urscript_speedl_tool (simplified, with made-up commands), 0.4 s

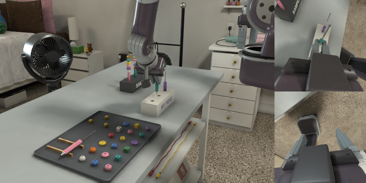R 460 208 1104, 0 100 0, 72 0 69, 94. L 67 304 935, 26 72 65, 92 0 -38, 12. Base. Camera 1206, -1 35 94, 100 1 0

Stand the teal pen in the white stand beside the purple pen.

right: speedl(in_tool([0.000, 0.000, 0.000, 0.00, 0.00, 0.00]), a=5)
right: rq_move(0)
left: speedl(in_tool([0.017, 0.012, 0.017, -0.01, 0.09, 0.00]), a=5)
left: rq_move(254)
set_base([0.000, 0.000, 0.000])
